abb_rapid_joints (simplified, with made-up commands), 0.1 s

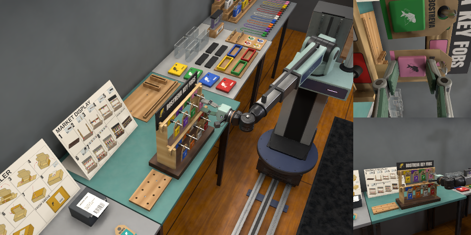R joints 14 83 117 117 -91 -79 7, 705 -397 1033, -6 -100 0, 0 0 100, 41. Torso joints 626. Base. Camera 1893 95 2148, -64 -35 -68, -48 88 0
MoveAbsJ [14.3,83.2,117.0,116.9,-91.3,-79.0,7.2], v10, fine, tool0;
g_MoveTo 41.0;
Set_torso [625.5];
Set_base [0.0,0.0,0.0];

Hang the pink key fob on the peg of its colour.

MoveAbsJ [14.6,83.0,117.4,117.3,-91.4,-78.7,7.3], v40, fine, tool0;
g_MoveTo 35.1;
Set_base [0.1,0.0,0.0];
